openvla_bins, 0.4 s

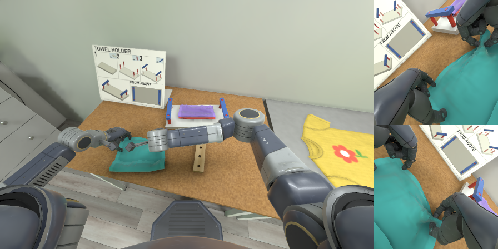R -139 102 633, 1 63 77, -29 -74 61, 0, tips 17 37 120, 18 57 121, 6 44 70, -10 41 62, -21 39 56. L -312 99 632, 0 63 78, -30 74 -60, 35, tips 15 -14 124, 14 -85 125, 6 -44 74, -10 -40 66, -21 -39 60. Base. Head 0 52. Camera 1374, 0 -62 -79

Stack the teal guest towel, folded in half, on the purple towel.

127 132 125 128 126 126 0 129 137 125 129 120 125 128 128 125 128 128 126 128 128 126 129 132 124 129 131 130 59 128 121 128 128 119 128 128 128 128 128 128 128 128 128 128 128 128 128 128 128
